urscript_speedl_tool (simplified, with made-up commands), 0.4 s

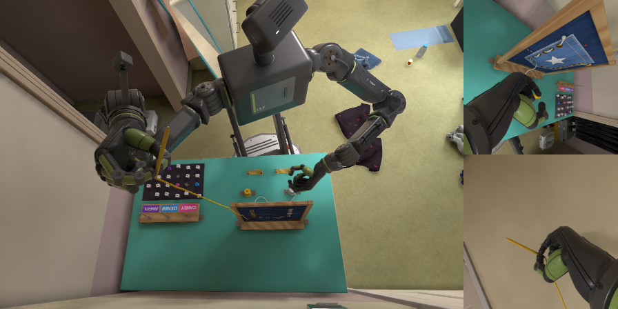R -147 332 122, 83 -3 -55, -48 -54 -69, 0, tips 19 37 106, 19 52 108, 6 45 63, -10 43 56, -22 42 51. L 74 982 333, -96 16 24, 10 -60 79, 6, tips 17 -32 106, 18 -62 108, 7 -43 74, -10 -40 66, -21 -39 59. Base. Camera 1206, -13 91 41, 99 14 0

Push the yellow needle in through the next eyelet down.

right: speedl(in_tool([-0.164, -0.111, 0.040, 0.39, -0.15, -0.17]), a=5)
right: rq_move(255)
right: set_thumb([0.000, 0.000, 0.000])
right: set_index([0.000, 0.000, 0.000])
right: set_middle([0.000, 0.000, 0.000])
right: set_ring([0.000, 0.000, 0.000])
right: set_little([0.000, 0.000, 0.000])
left: speedl(in_tool([0.003, -0.028, 0.036, 0.03, -0.31, 0.61]), a=5)
left: rq_move(241)
left: set_thumb([0.000, 0.000, 0.000])
left: set_index([0.000, 0.000, 0.000])
left: set_middle([0.000, 0.000, 0.000])
left: set_ring([0.000, 0.000, 0.000])
left: set_little([0.000, 0.000, 0.000])
set_base([0.000, 0.000, 0.000])
